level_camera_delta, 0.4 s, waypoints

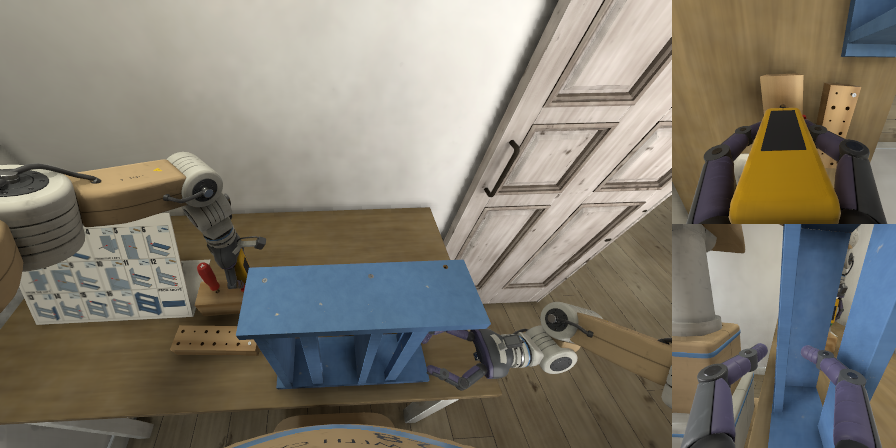R 184 565 162, -100 -1 -4, -4 -3 100, 39, tips 0 -27 146, 0 28 146. L -238 597 358, 1 100 0, 10 0 -100, 35, tips 0 25 145, 0 -26 146. Base. Camera 744, 0 75 66, 100 0 0

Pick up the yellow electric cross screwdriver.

R499500500500500500499i500500500 L500450500500501501485t500462480i500552467 B500500500
